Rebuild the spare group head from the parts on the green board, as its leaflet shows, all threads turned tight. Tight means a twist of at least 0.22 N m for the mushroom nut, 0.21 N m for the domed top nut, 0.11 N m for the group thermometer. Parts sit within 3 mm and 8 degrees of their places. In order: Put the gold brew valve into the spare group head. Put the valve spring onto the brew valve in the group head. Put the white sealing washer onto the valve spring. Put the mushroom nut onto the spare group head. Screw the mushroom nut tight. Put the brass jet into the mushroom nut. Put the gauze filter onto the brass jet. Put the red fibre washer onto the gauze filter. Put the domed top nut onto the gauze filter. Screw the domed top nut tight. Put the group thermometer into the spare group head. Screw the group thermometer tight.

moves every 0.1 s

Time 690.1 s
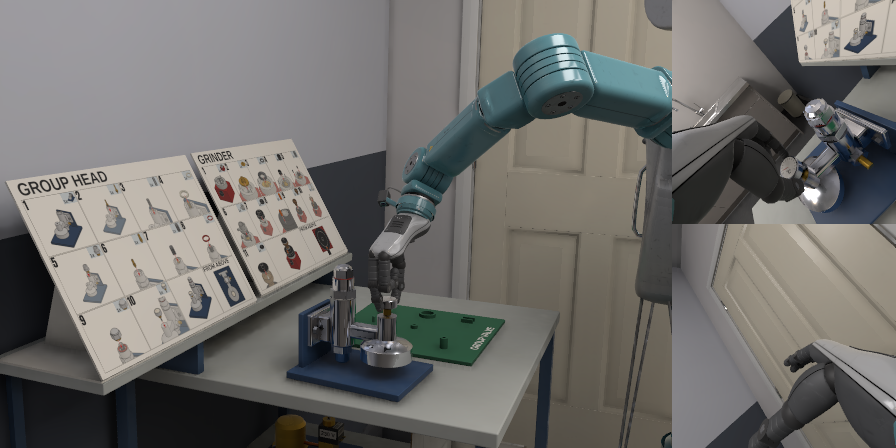C511 R700535738406501534531468589096t515488623i521606624m504606625e770565640 L523590545500600500548500588020t515477625i515428625m506457574e577503519

L500500502500472500500t500495500i500505500
L500500501500483500500t500495500i500505500
L500500499500493500500t500495500i500501500
L500500500500500500500t500498499i500503499
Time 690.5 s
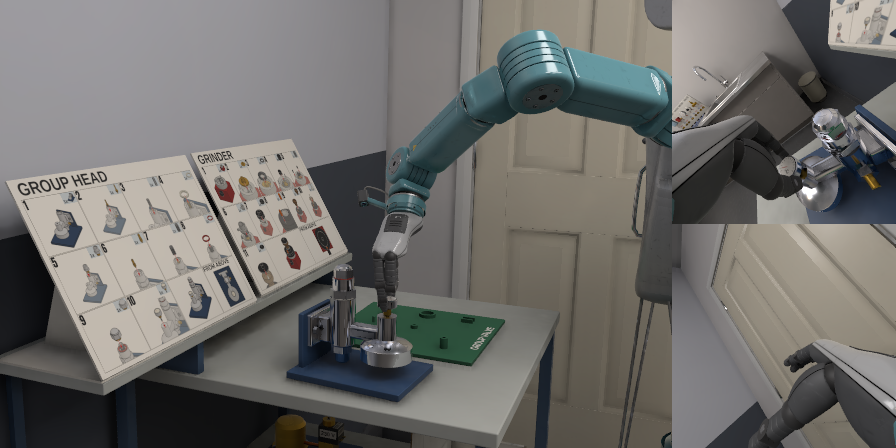C511 R700535738406501534531468589096t515488623i521606624m504606625e770565640 L523590545500600500528500596016t515474625i515430626m506457574e572501527

L500500500500507500500t501494498i501507498m500500499
L500500499500515500500t501491497i501511497m500500497
L500499499500528500500t501490497i502512497
L500499499500537500500i501511498m500500497
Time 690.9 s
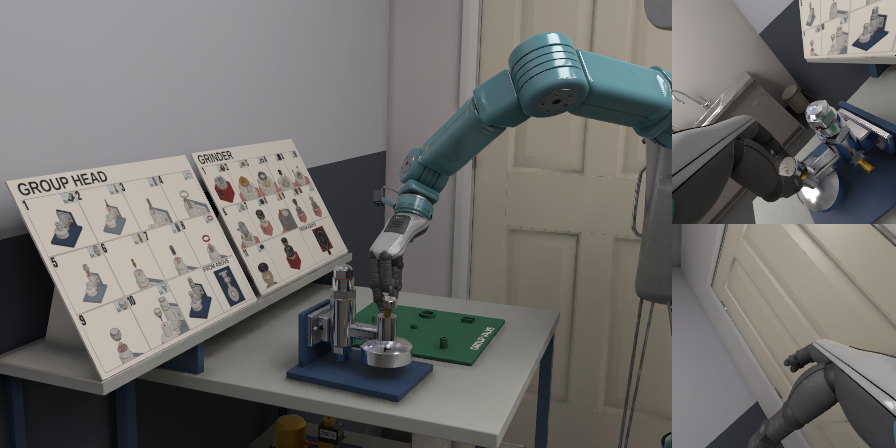C511 R700535738406501534531468589096t515488623i521606624m504606625e771565640 L523591545500600500555500584015t516474624i516432625m506456571e575502521

L500499499500534501500t500489497i501509498m500500497
L500499501500526501500m500500497e522521472
L499500502500521500500t499489498m500500497e513500486
L499500502500520500500
